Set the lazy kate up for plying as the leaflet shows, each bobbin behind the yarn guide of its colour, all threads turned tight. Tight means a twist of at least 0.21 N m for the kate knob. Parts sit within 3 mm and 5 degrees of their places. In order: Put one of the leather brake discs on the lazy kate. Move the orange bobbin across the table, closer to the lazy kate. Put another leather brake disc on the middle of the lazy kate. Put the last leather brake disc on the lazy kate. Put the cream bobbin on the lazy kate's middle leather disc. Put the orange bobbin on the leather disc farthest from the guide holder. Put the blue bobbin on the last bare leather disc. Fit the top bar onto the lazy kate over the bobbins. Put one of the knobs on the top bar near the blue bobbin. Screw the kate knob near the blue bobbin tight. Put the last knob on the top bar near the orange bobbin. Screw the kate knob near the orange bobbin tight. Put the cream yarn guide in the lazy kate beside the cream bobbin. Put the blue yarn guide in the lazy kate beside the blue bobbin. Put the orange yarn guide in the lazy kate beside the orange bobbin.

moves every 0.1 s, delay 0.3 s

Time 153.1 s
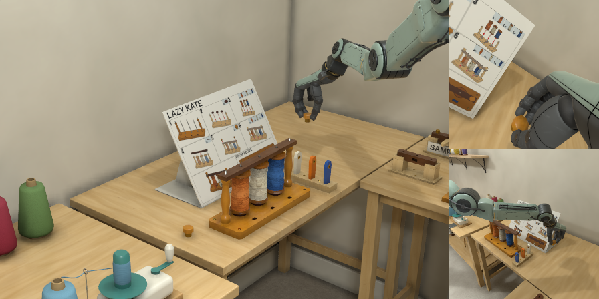C523 R568707822500600500432500573021t520534649i530575650m508573650r486551567e607632720

R500484500e500480500
R500489500e500480502
Re500488501
R499499500
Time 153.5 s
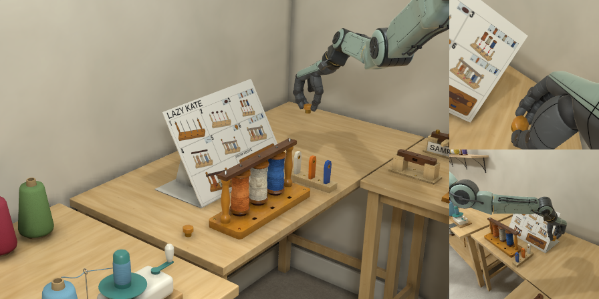C523 R568699822500600500432500573021t520534649i530575650m508573650r486551567e607624720

hold
hold
hold
R498498492500494500500
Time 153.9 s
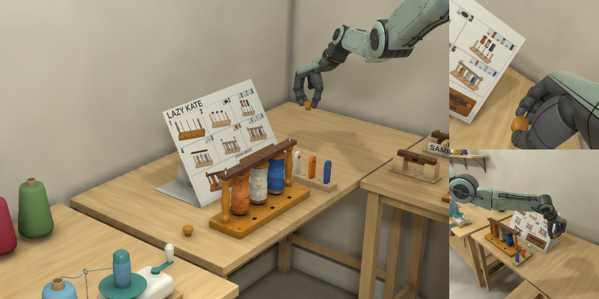C523 R567697822500600500432500573021t520534649i530575650m508573650r486551567e607618721

R496497484500487500500
R493497477500481500500t500513497
R491496472500477500500t501515496i499492498m500493497
R490496470500475501500t501516495i499491497
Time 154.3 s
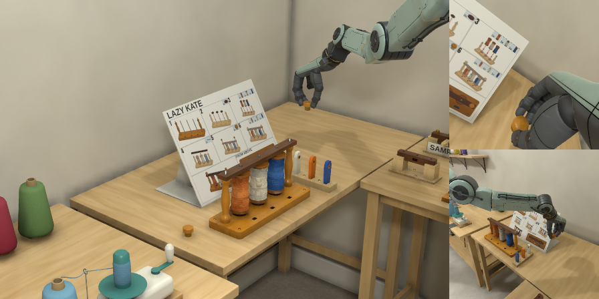C523 R567697819500600500427500568021t520534649i530575650m508573650r486551567e607619720

R490496470499474501500t501517495m500492496
R490496469499474500500
R490496469499474500500
R490496469499474500500
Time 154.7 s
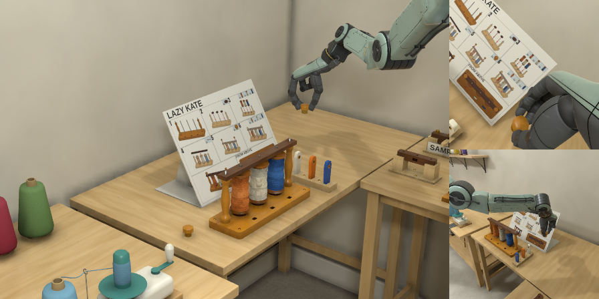C523 R563695808500600501408499539020t519534648i531574650m508573649r486551567e608625716

R490496470499475500500
R490496469499475500500
R490496469499474500500
R490496469499474500500
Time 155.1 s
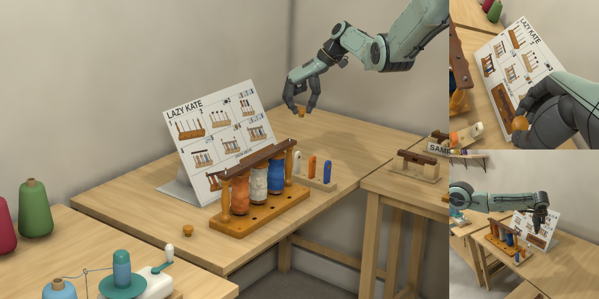C523 R558693794500600501400500501020t519534648i531574649m508573649r486551567e607626715

R490496470499474500500
R490496469499474499500
R490495469499475499500
R490495469498475500500
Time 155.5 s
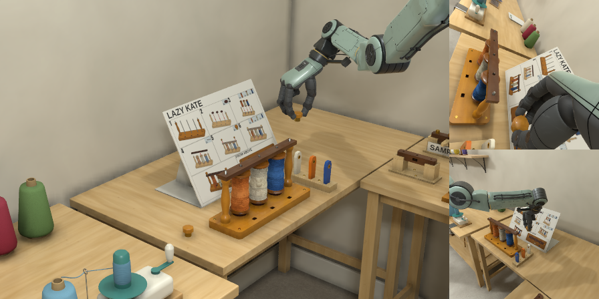C523 R554692781499600501407500463020t519534648i531574649m508573649r486551567e604626714

R490497470498474500500
R491502475499474499500
R493508481500476499500
R497514489499484500500
